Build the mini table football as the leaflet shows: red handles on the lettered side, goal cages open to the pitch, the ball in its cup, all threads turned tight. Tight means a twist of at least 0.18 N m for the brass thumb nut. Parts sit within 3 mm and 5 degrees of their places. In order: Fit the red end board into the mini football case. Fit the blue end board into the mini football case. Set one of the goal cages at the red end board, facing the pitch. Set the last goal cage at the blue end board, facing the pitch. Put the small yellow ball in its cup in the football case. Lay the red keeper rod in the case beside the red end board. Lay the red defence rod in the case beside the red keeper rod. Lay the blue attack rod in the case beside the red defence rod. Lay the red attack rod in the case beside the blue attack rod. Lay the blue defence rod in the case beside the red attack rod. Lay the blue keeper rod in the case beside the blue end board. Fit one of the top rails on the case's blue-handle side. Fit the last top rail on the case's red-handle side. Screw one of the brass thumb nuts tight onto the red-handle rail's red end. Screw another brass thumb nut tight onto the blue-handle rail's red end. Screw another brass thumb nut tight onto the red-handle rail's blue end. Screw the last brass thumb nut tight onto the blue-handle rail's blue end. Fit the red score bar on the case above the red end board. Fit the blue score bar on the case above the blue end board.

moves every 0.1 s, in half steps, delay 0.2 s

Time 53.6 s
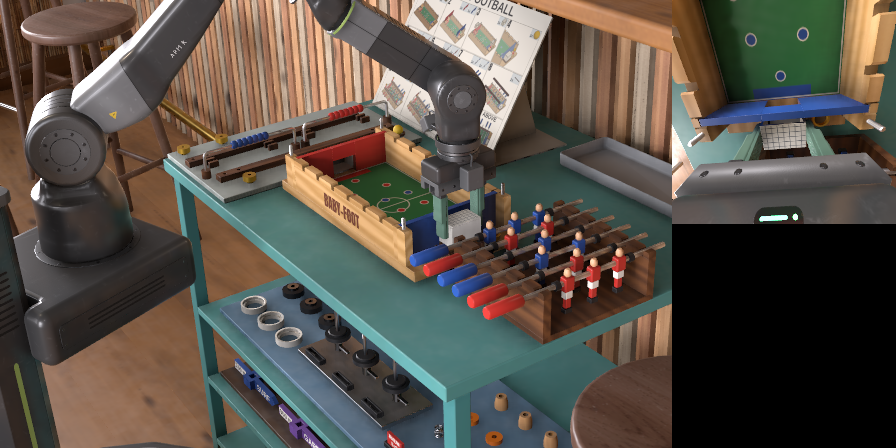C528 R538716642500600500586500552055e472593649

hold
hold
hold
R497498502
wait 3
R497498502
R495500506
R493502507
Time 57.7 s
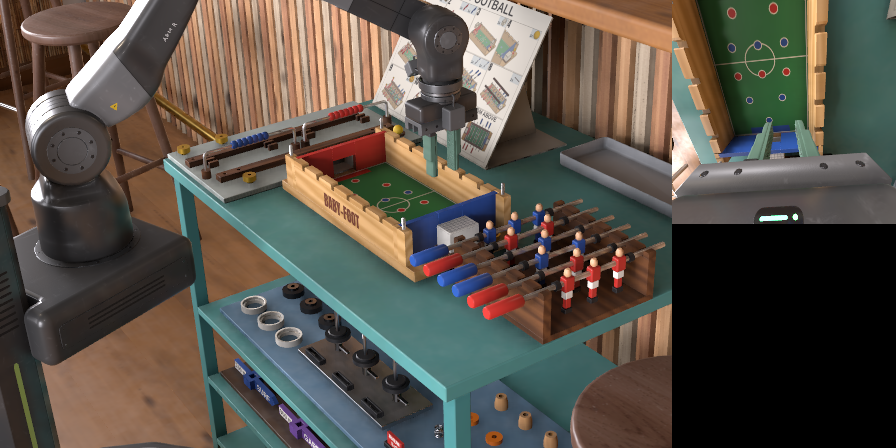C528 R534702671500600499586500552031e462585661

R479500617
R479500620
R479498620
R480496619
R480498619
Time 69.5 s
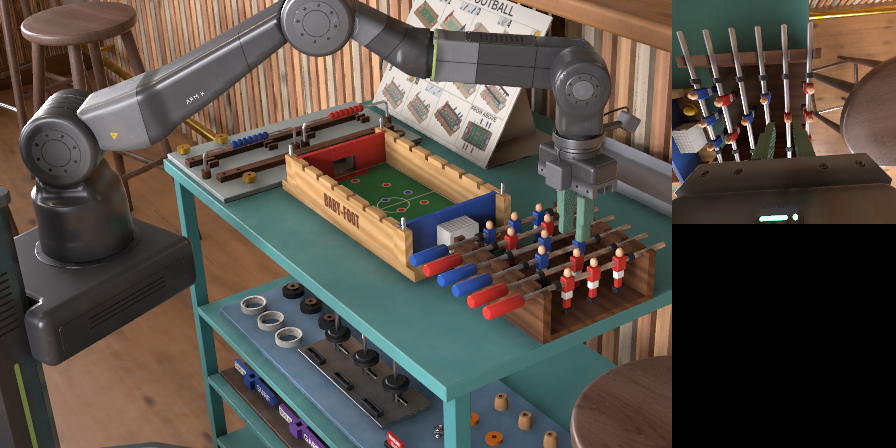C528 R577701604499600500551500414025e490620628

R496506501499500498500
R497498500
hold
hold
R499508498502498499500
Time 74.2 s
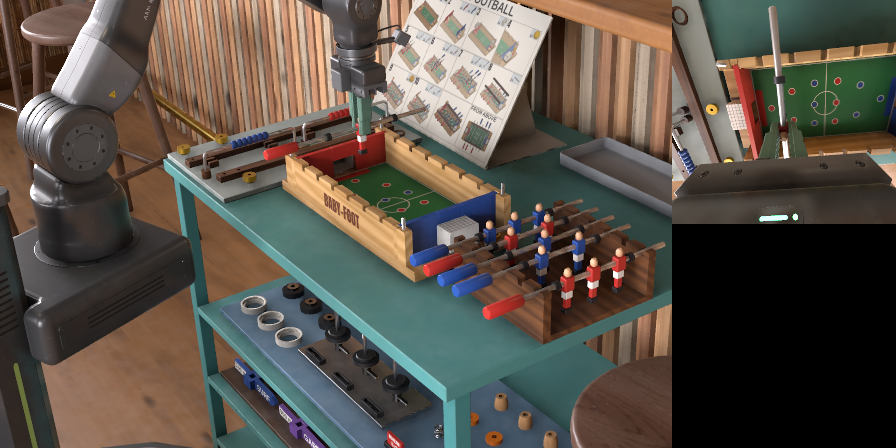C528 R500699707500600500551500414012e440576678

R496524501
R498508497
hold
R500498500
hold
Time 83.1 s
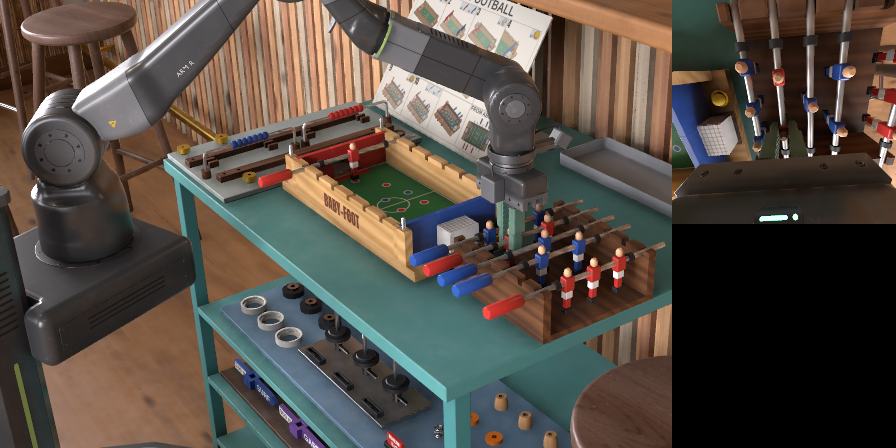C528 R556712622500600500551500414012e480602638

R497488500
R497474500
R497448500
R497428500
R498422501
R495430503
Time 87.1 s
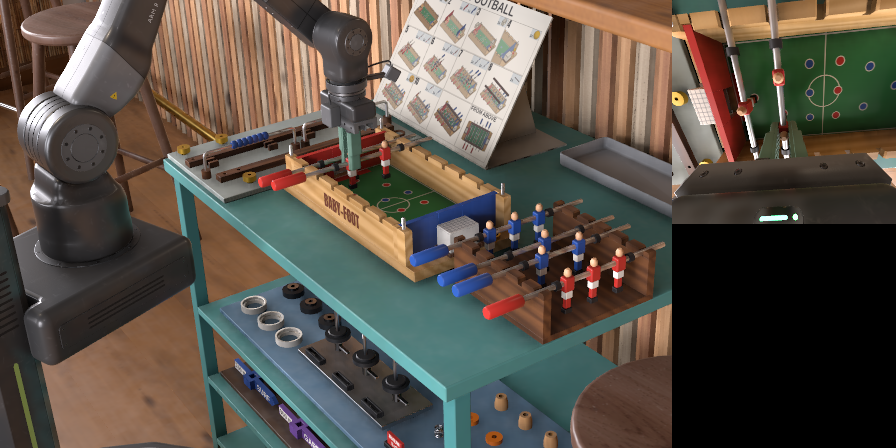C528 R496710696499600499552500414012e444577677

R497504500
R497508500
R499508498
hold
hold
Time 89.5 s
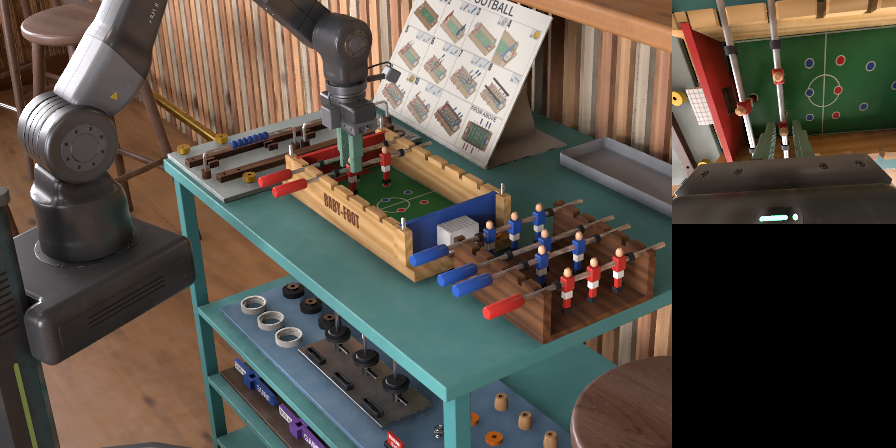C528 R496709695500600500552500415023e443577676

R510474490500516500500
R523490477500534500500
R537498462500556500500
R551500447500578500500
R561498438500592500500
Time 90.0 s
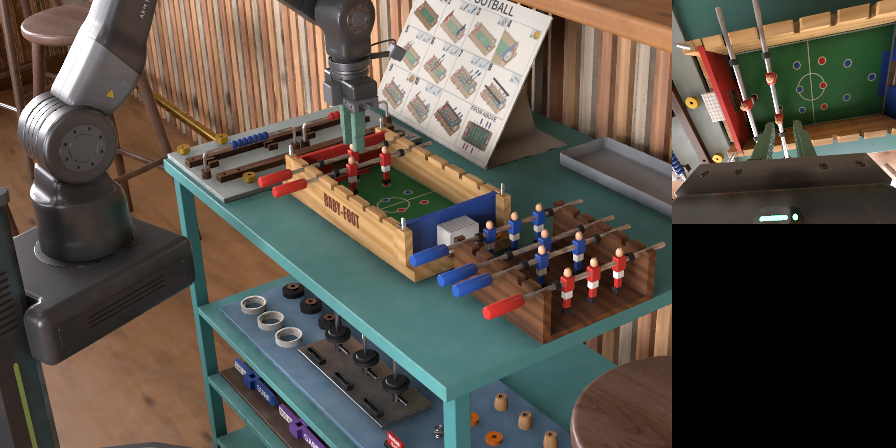C528 R500699692499600500536500407026e441573670

R565498433499598498500
R567498431499600498500
R567500431499600498500
R565498433499600498500
R565498433499598498500
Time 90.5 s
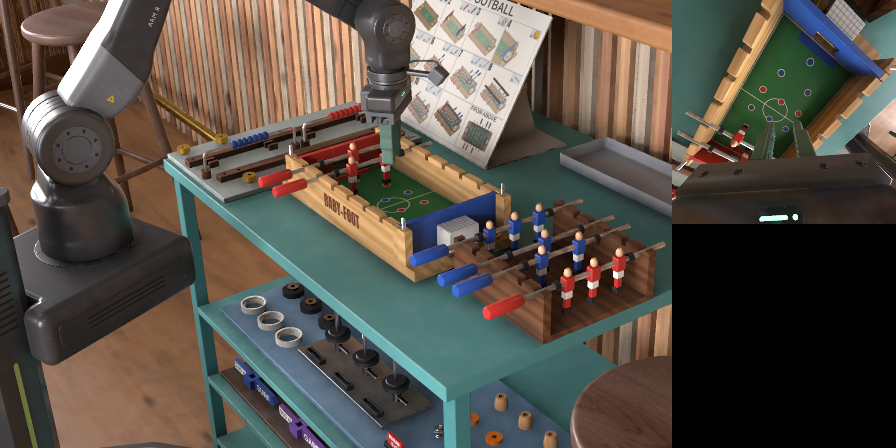C528 R517699675499600500451500413026e452578663

R565498433500598500500
R565500433500600500500
R565498433499600498500
R565498433499600498500
R563498434499600498500
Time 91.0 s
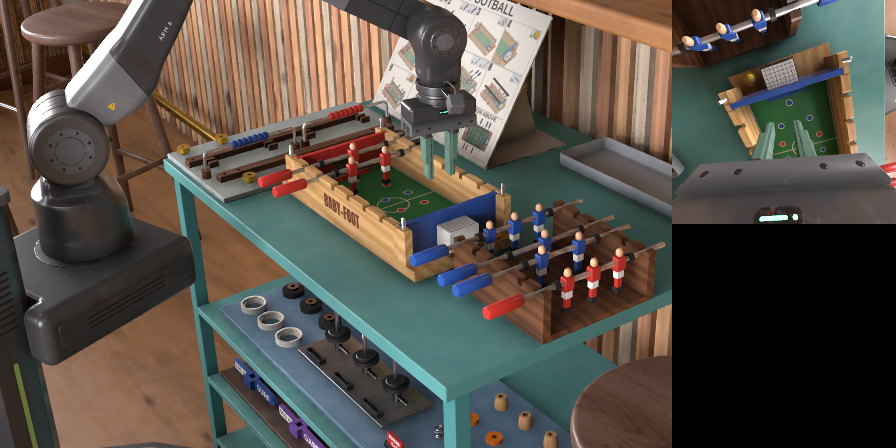C528 R534700659499600500403499477026e462584656

R565498433499600498500
R561498438499594498500
R556498444499584498500
R542500456499566498500
R525504473499542498500
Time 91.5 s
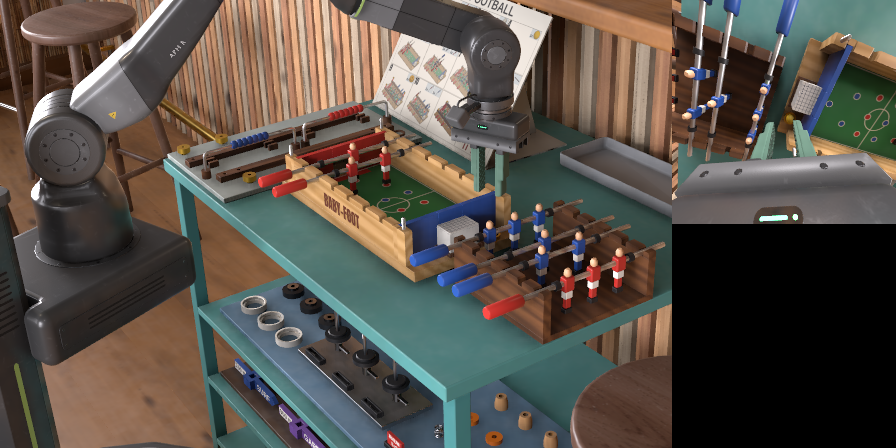C528 R552700641499600500423499564026e473593647

R511508488499520498500
R502512496
R497512500
hold
hold
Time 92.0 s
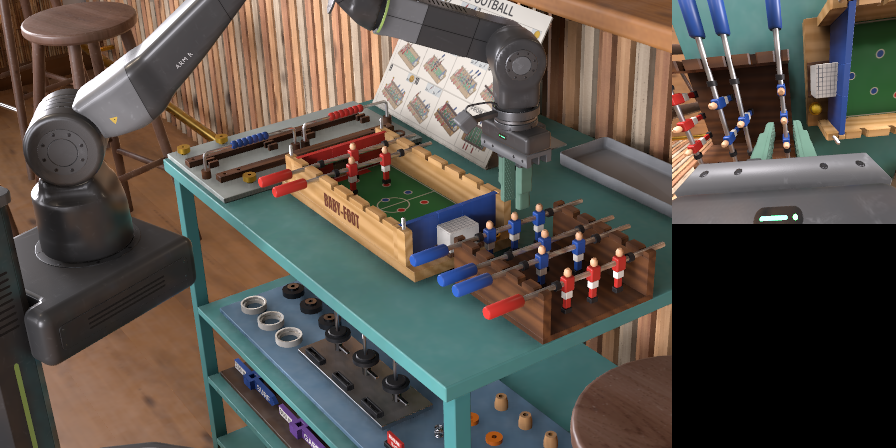C528 R559702634500600500450500586026e478599644

hold
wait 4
R497506500502502499500
R497518502
R497532502
R498540501500502500500
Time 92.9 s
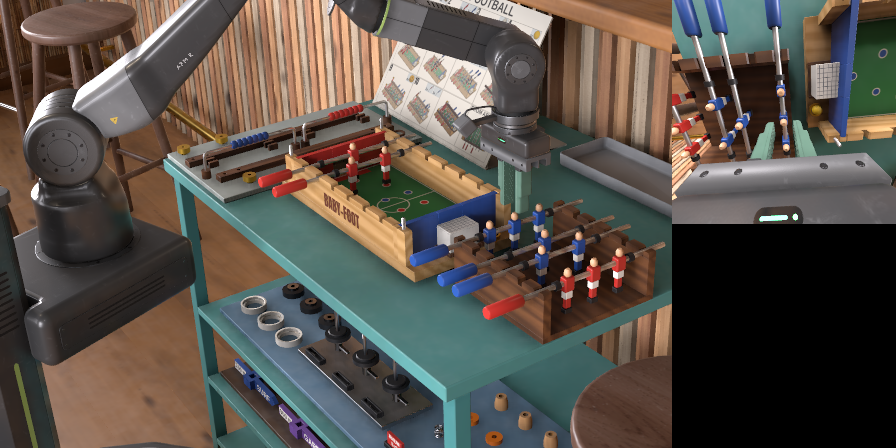C528 R559703634500600500450500587026e478599644

R499534498
R497522500
R497508500
R497502500500500500481
hold
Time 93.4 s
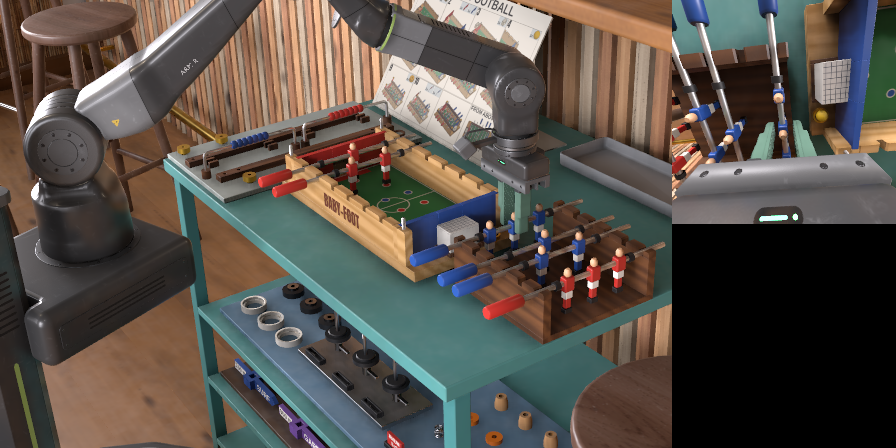C528 R559712634500600500451500587026e481603645

hold
hold
hold
hold
R498496501
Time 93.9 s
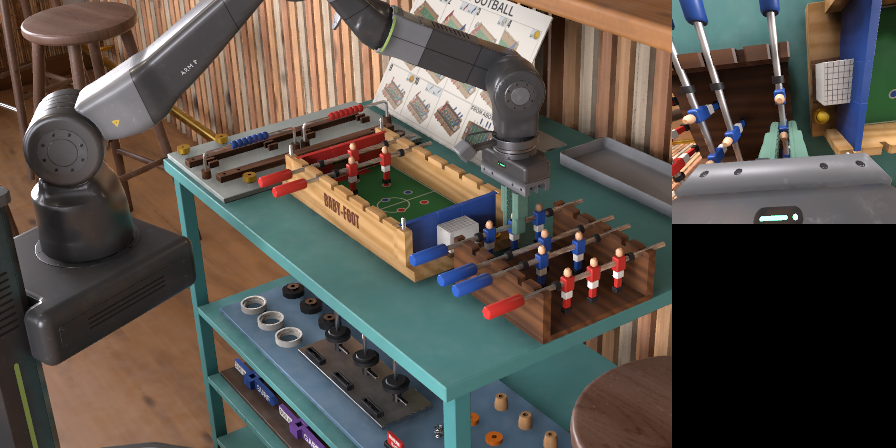C528 R559712634500600500451500587012e481604644

R498486501
R496472501
R494448502500498500500
R493428505500490500500
R484420516500472500500
R472426529500452500500
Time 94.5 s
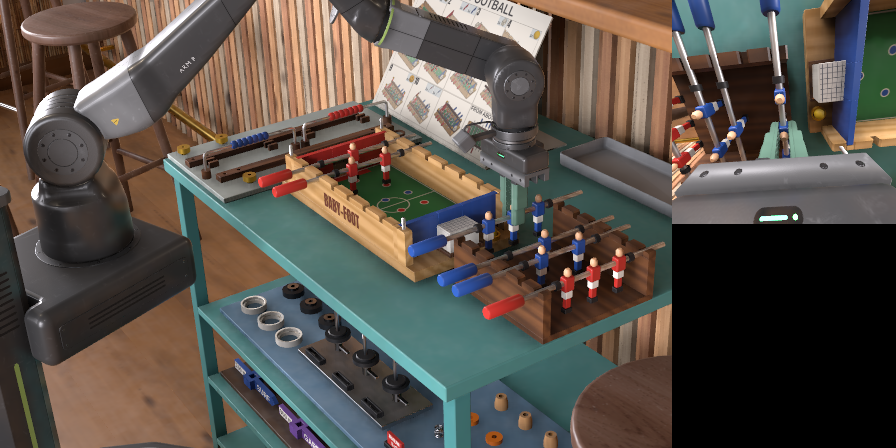C528 R558705635500600500449500586012e478599644

R459448546500430500500
R450470554500412500500
R445488558500402500500
R445494561500400500500
R443498562500398500500
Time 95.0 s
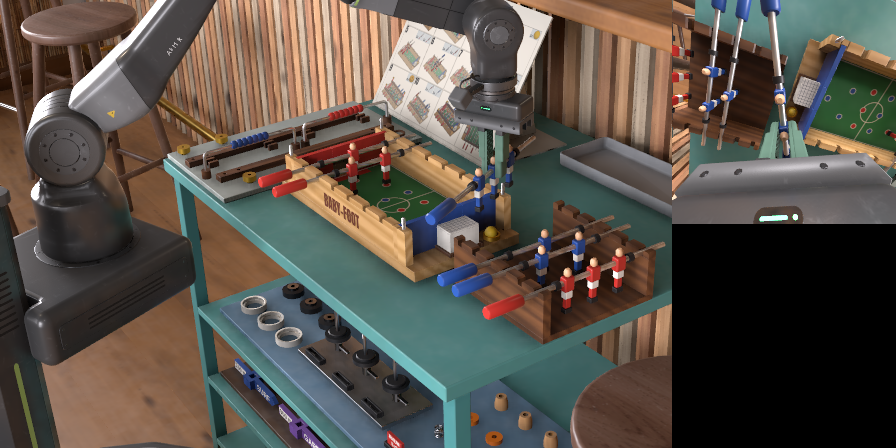C528 R551692644500600500414500551012e469589649

R443498562500398500500
R444498559500400500500
R444496559498400501500
R445498561500398500500
R443498562500398500500
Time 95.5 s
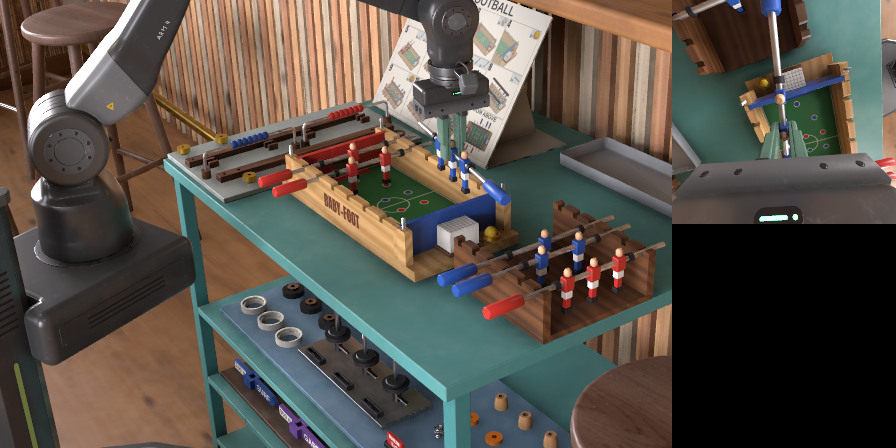C528 R535691662500600500413500451012e457580657

R445498561500400500500
R445498561500400500500
R445506561500400500500
R444516559500402500500
R451536552500414500500
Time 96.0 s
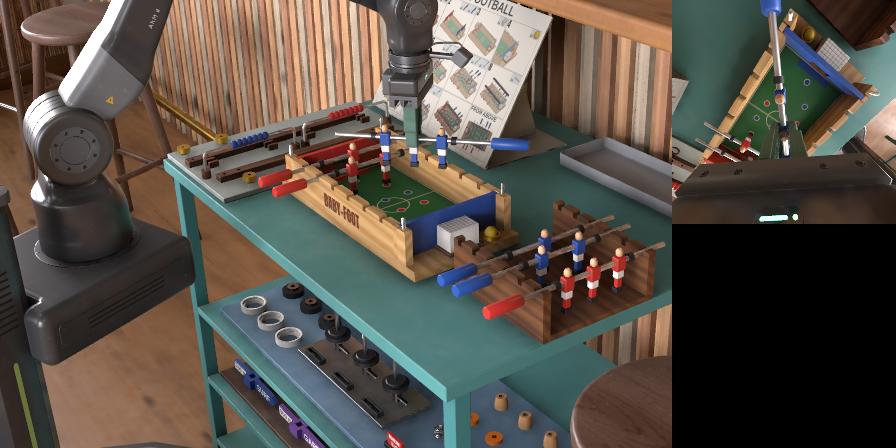C528 R522691677500600500479500402012e449576663

R461552542500430500500
R475560527500454500500
R486556512500476500500
R492540503
R497522500
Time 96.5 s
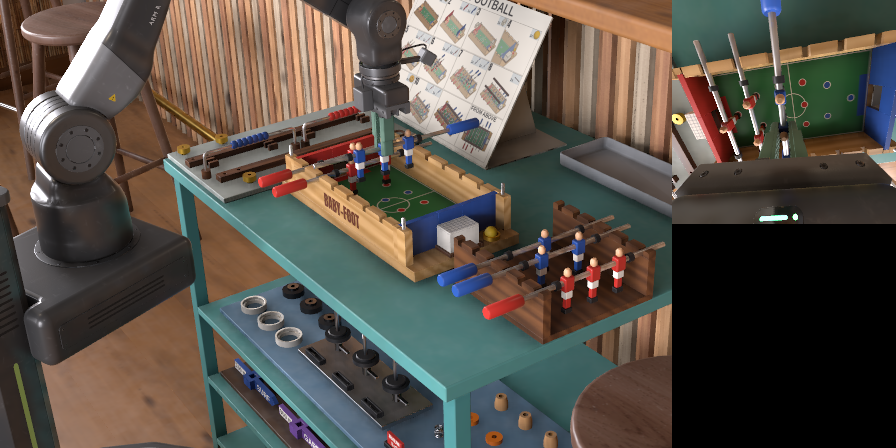C528 R510702689500600500548500412012e448578671

R499508498500500500500
R499502498
hold
hold
hold
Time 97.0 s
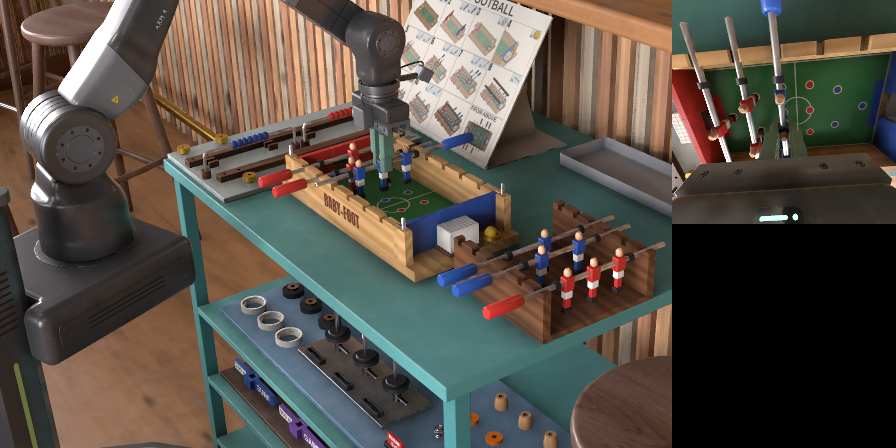C528 R510709689500600500552500414012e451581673

R500500500
R500502500
R500504500
R497504500
R497504500
R497504500
R500504500
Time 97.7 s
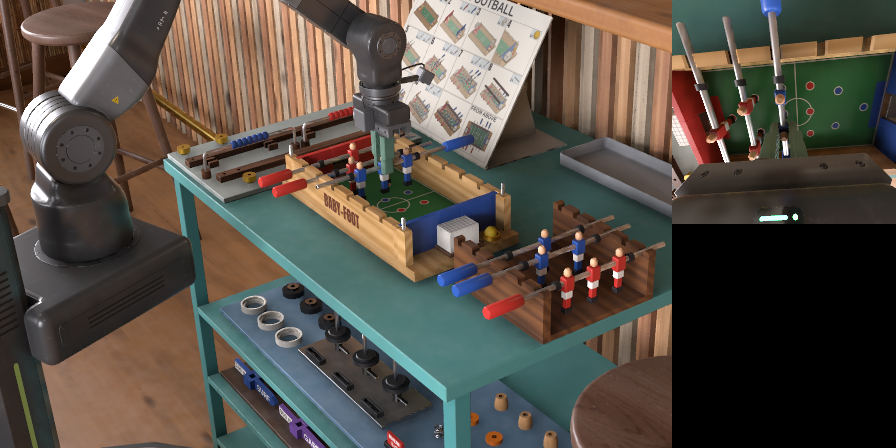C528 R510710690500600500552500414012e452581674

R500504500
R497506500
R497508500
hold
hold
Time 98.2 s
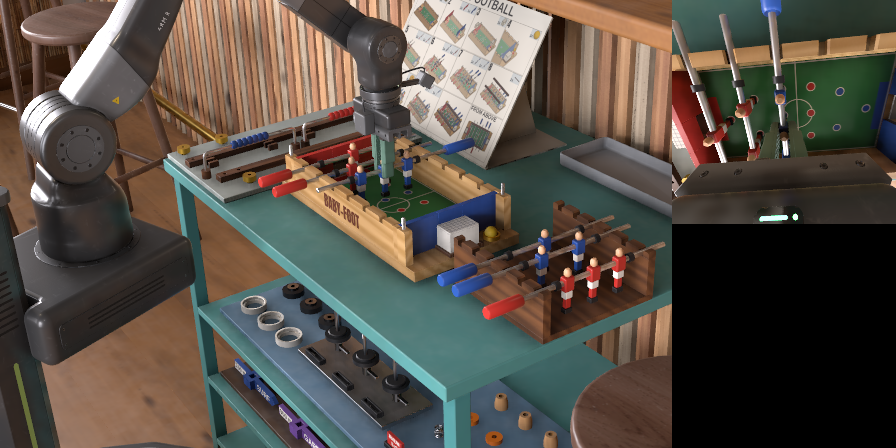C528 R510712690500600500552500414012e452582674

hold
R497498500502500499511
hold
hold
hold
hold
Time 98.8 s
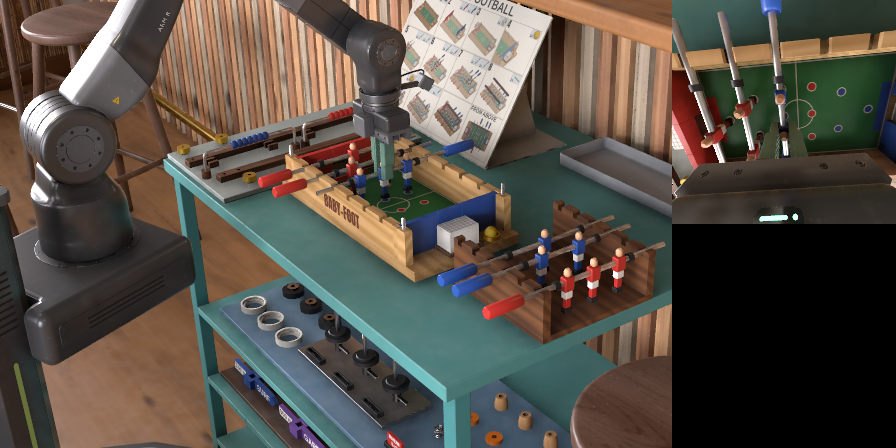C528 R510712690500600500552500414012e453582674

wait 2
R499490498
R499476498
R497454500
R497440500500500500503
R499446498
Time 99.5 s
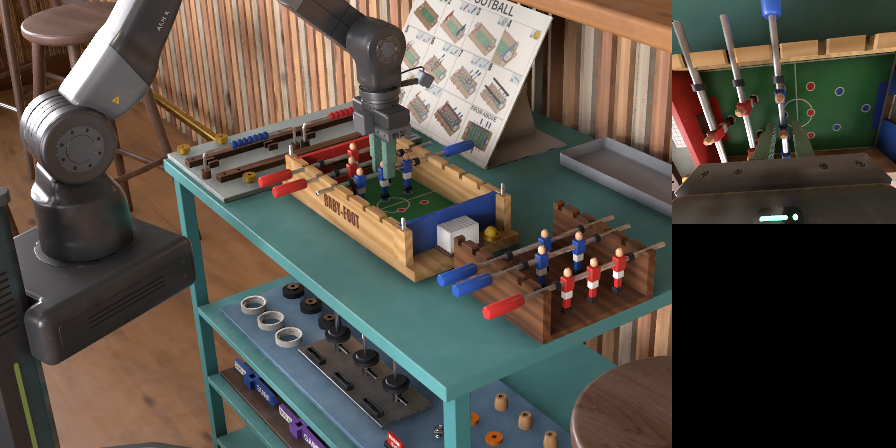C528 R510710689500600500552500414023e452581673

R503464493
R515482480
R530492459
R547498435
R558500418
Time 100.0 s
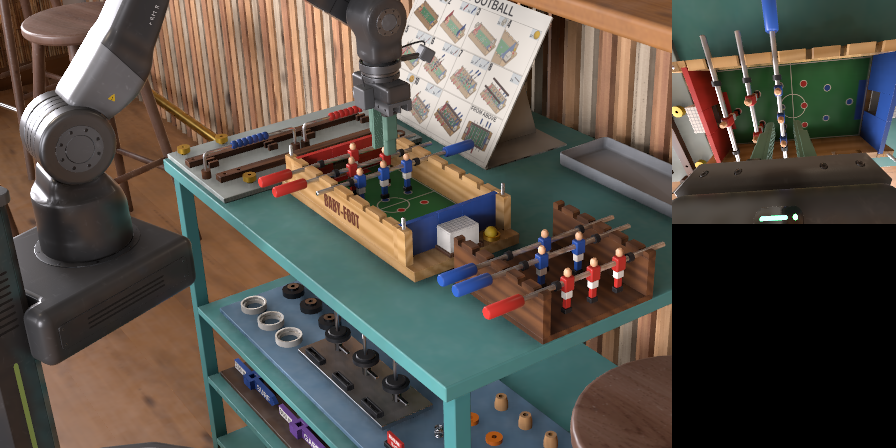C528 R513699687500600500552500415026e448577668

R565500411
R568498409
R567498407
R567498407499502498500
R565498408
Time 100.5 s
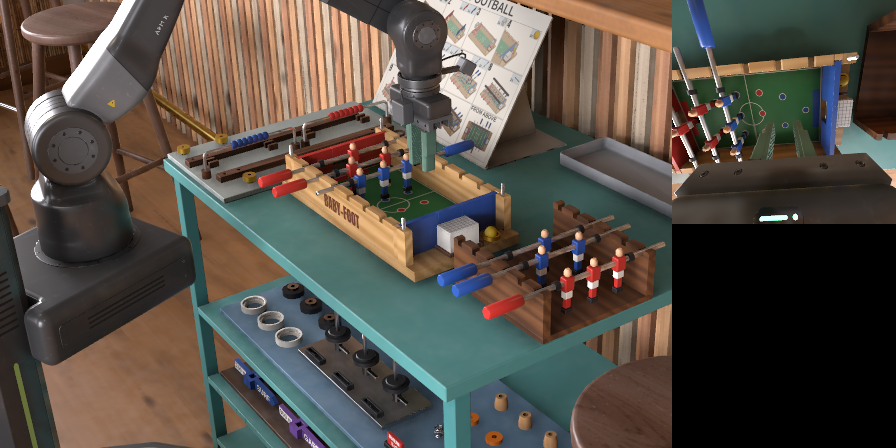C528 R528699667500600501552501414026e457581660

R565498408
R566498410
R568498409
R568498409
R565498408
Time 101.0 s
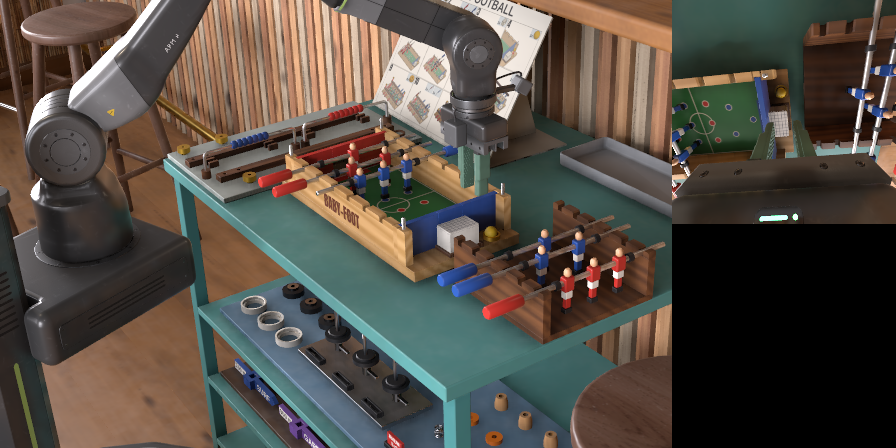C528 R546699642500600501551501414026e469589648

R565498408
R566498410
R566500410
R566500410
R561498416
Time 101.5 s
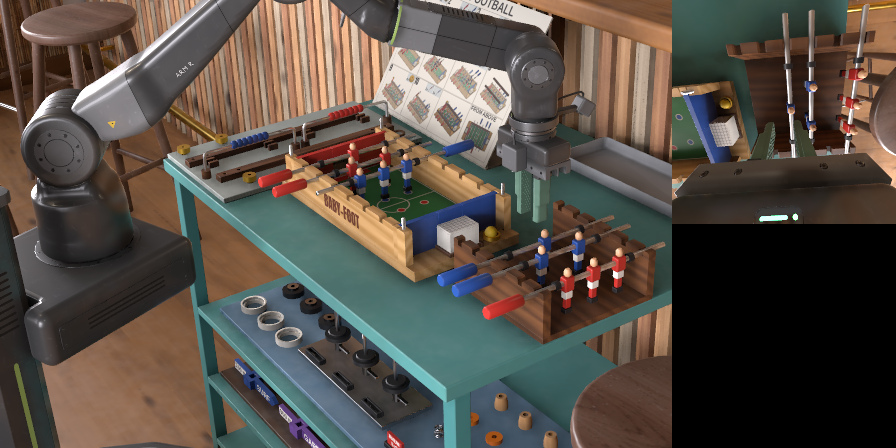C528 R565699617500600500551500414026e482604635

R553498429
R534500452
R518506473
R505510489
R500514497
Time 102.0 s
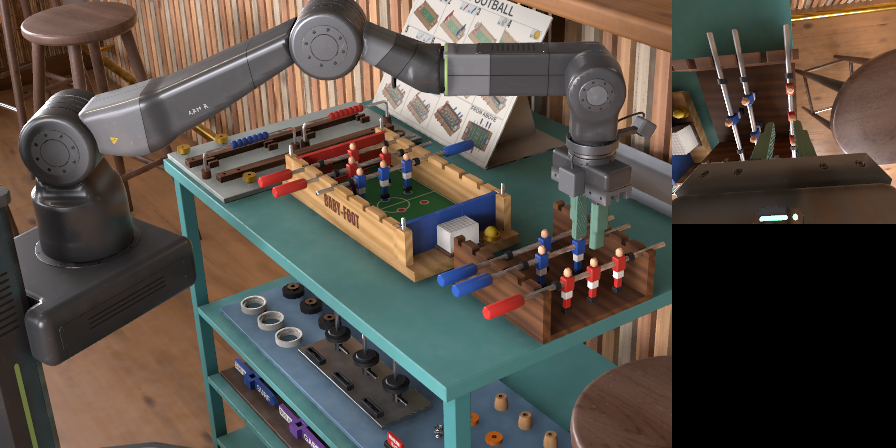C528 R581700597500600500551501414026e493630624

hold
hold
hold
hold
R497508500500502500500
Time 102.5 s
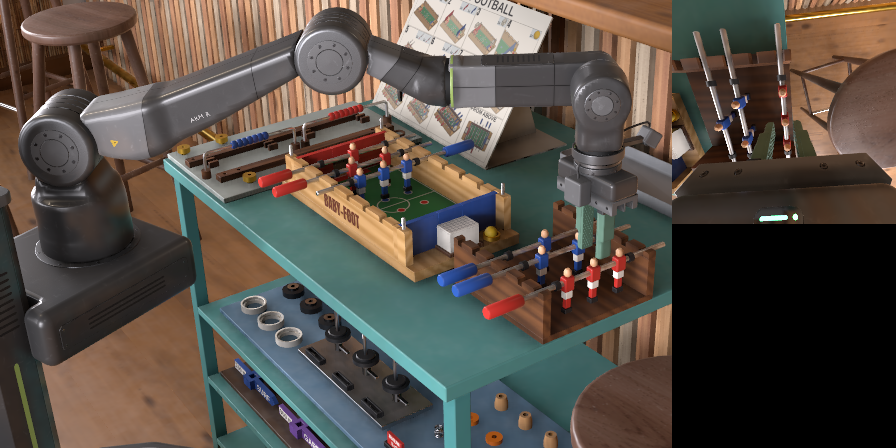C528 R582702596500600500551500414026e494631624

R498522497
R498536497
R496540498
R497532500
R497520500
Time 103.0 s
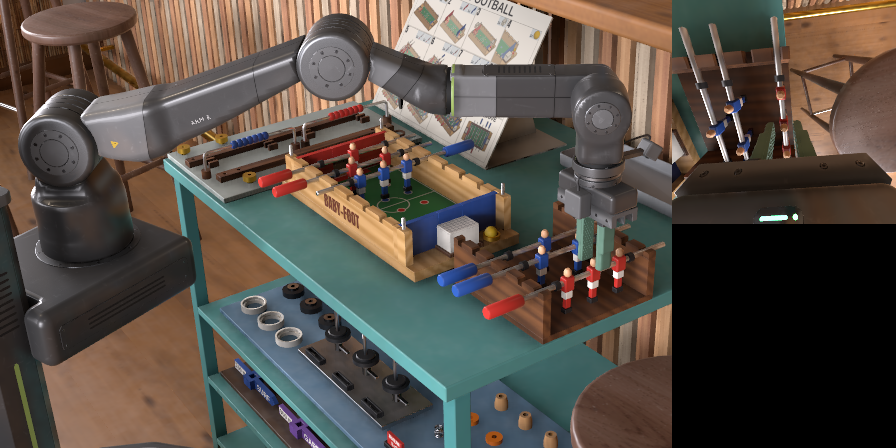C528 R582708595500600500550500414026e494634624

R497510500
R496504501500500500481
hold
hold
hold
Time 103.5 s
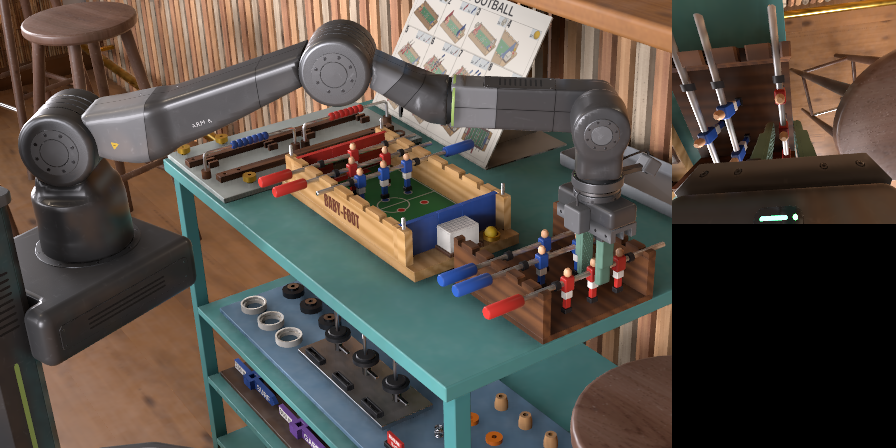C528 R582713595500600500550500414025e495636623

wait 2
R497496500
R497488500
R497474500
R496448501
R493428505
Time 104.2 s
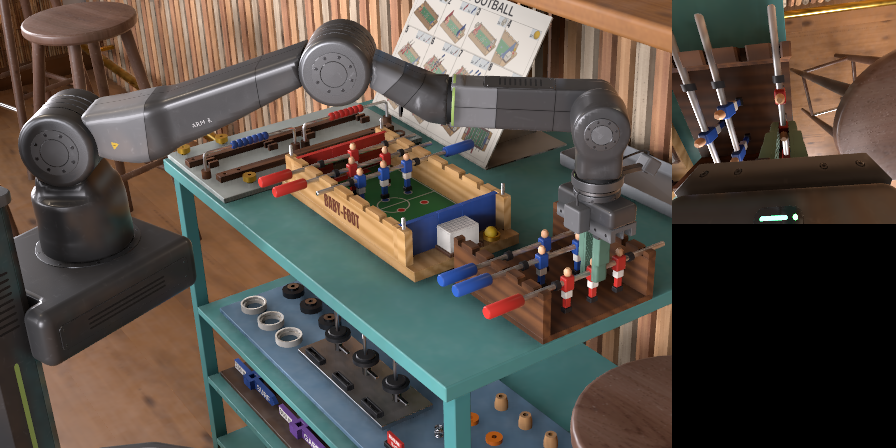C528 R582712595500600500550500414012e495635623

R484422519
R469430536
R452448560
R437472578
R430490588
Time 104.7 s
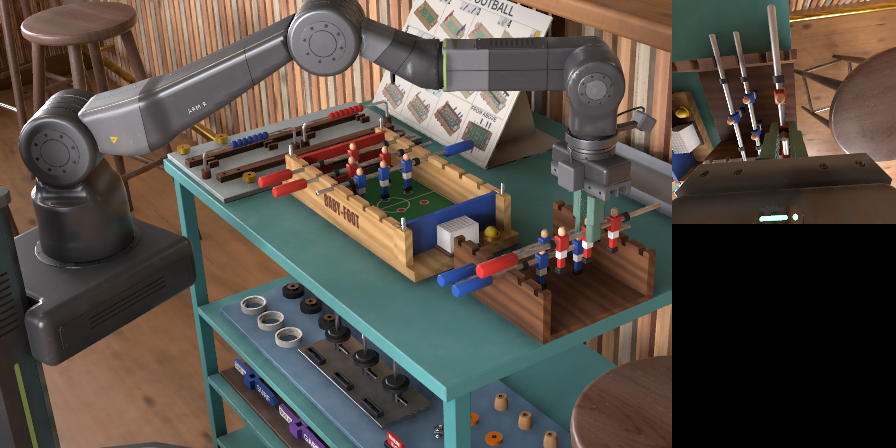C528 R579696599500600500550500414012e490622626

R427494590
R425496592
R425498592
R425498592
R426496593500498503500
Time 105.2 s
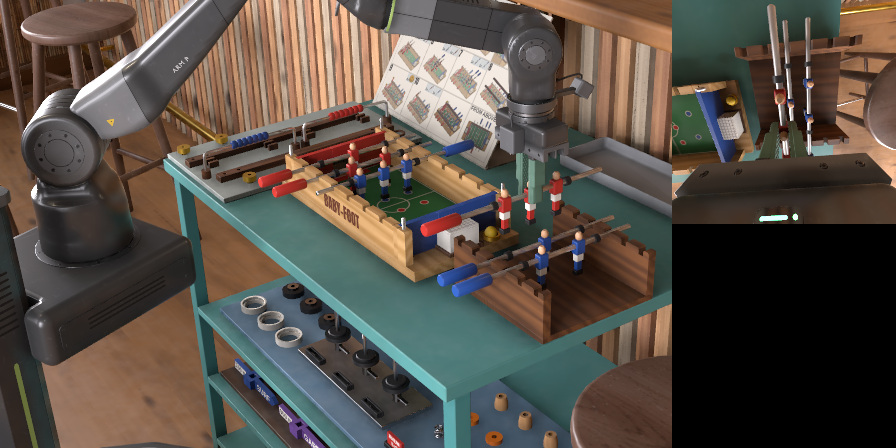C528 R559692625501600500550500414012e474594641

R428496592
R428498592500498500500
R427498590
R425498592
R427504590
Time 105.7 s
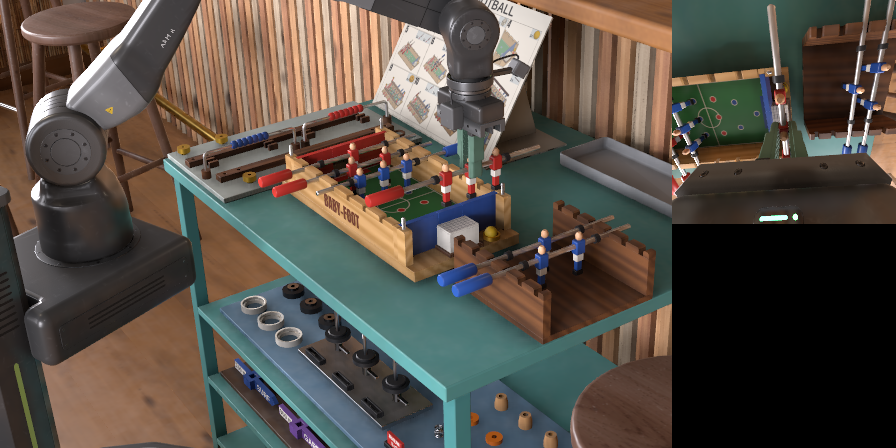C528 R541692647500600500551500414012e463584650

R428512589
R432530584
R441548573
R459558550
R476554529
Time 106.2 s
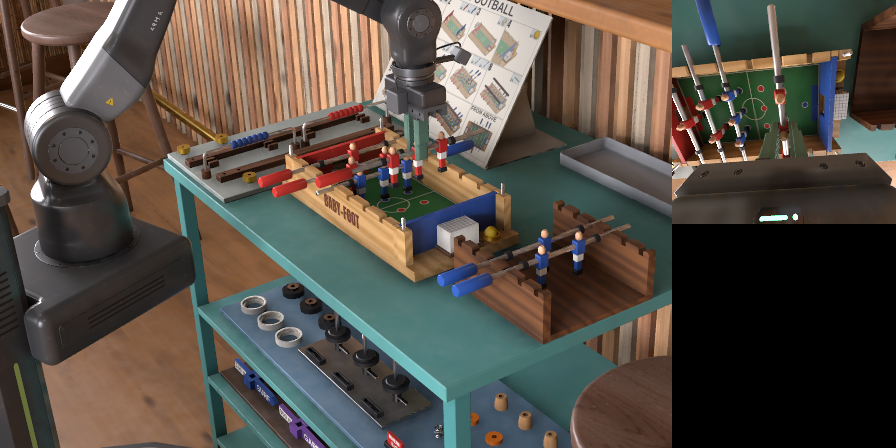C528 R521697673500600499551499414012e452578664

R488538511
R494522502
R497508500
hold
hold
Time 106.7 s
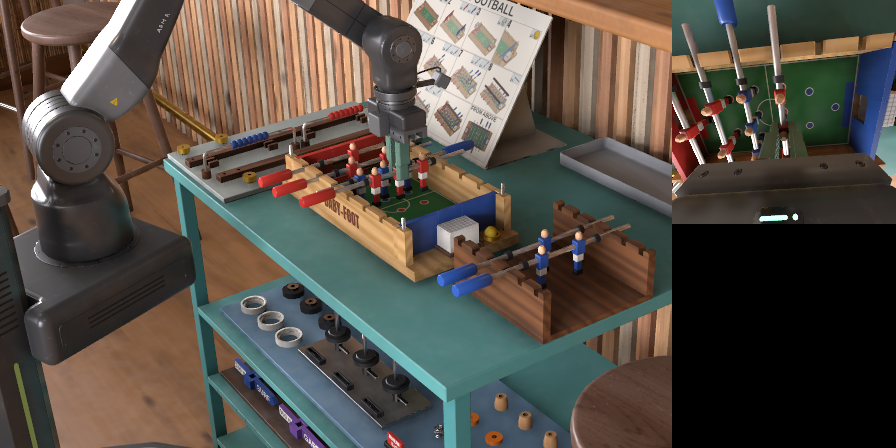C528 R516708679500600500551500414012e455581668

hold
R499500498500498500500
R500504500
R500506500
R497504500
R497502500
R497504500
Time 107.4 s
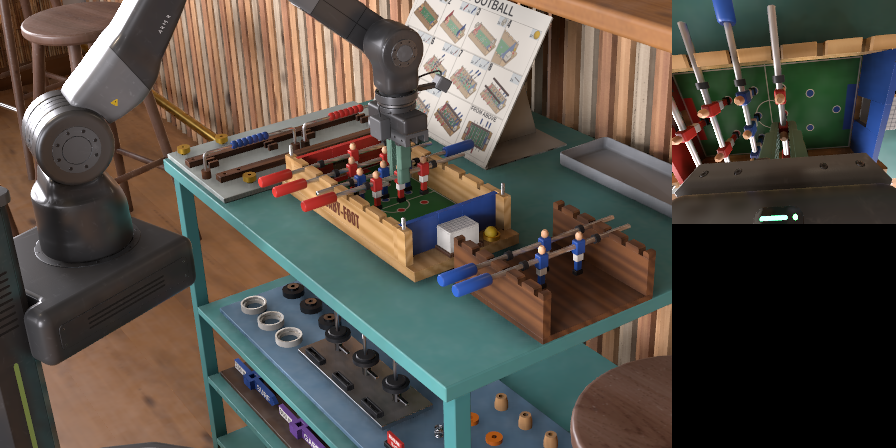C528 R517710679500600500552500415012e456582668

R497504500
R497504500
R497506500
R497508500
hold
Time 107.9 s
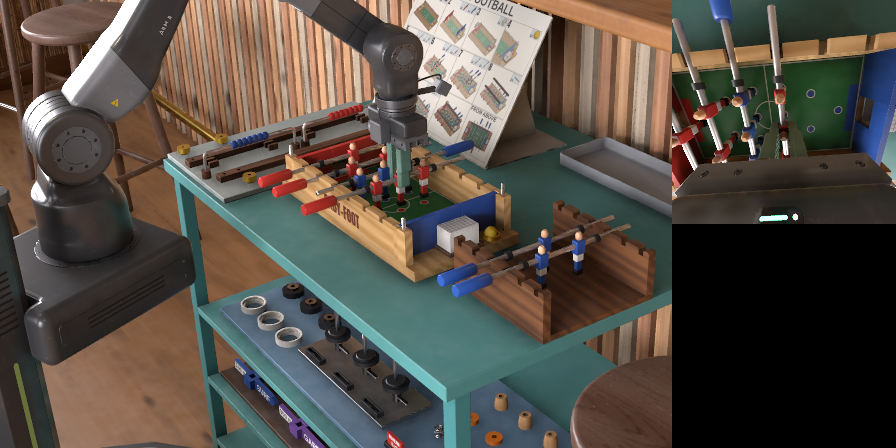C528 R517712679500600500552500415012e457583668

hold
hold
R500498500500500500511
hold
R497498500
hold
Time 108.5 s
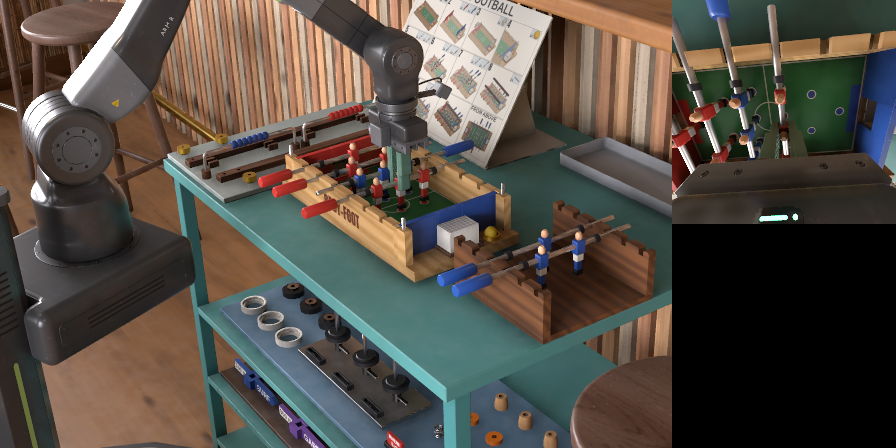C528 R517713679500600500552500415012e457584669

hold
hold
R497494500
R497482500
R497464500
R498444501
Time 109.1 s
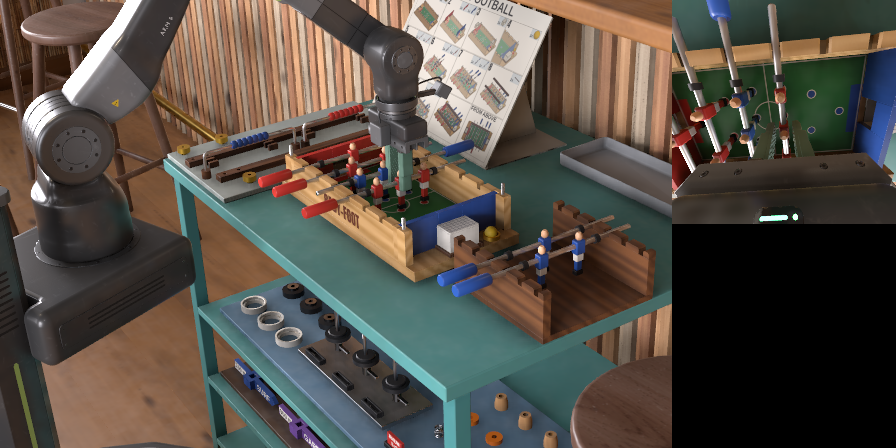C528 R517711679500600500552500415023e456583668

R499442498500500500503
R499454498500502500500
R503474491500512500500
R512488479500526500500
R525496458500548500500
